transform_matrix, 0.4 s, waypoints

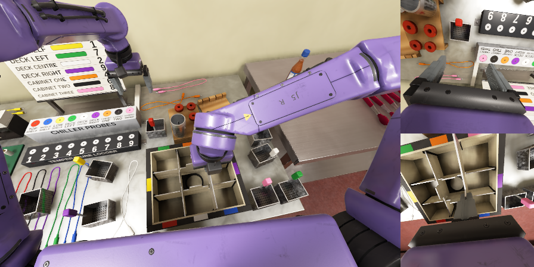R 294 -49 167, 7 0 -100, 9 -100 0, 2. L 591 180 217, 0 0 -100, 0 100 0, 94. Base. Head -6 57. Camera 120 -7 621, 54 -5 -84, -10 -100 0
right matrix: 0.994 0.087 0.069 0.294 0.087 -0.996 0.003 -0.049 0.069 0.003 -0.998 0.167; gripper: 0.002
left matrix: -1.000 0.000 0.000 0.591 0.000 1.000 0.000 0.180 0.000 0.000 -1.000 0.217; gripper: 0.094
base: 0.000 0.000 0.000
head: -0.100 1.000

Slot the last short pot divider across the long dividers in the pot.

right matrix: 0.996 0.087 0.016 0.297 0.087 -0.996 0.003 -0.049 0.017 -0.001 -1.000 0.143; gripper: 0.000
head: -0.101 0.999
